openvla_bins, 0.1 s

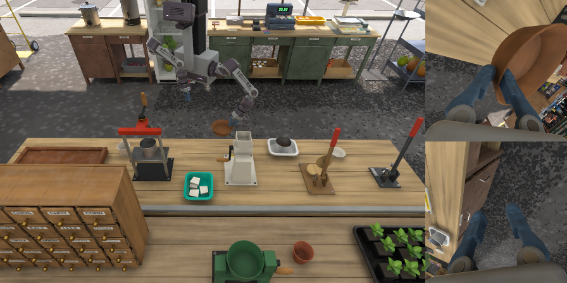R -182 -312 1805, 18 86 48, -57 -31 76, 26. L 123 -109 1624, -51 74 44, -79 -19 -58, 4. Base. Camera 1247, 1 -73 -69

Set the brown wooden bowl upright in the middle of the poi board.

128 128 128 128 128 128 92 128 128 128 128 128 128 2 138 104 127
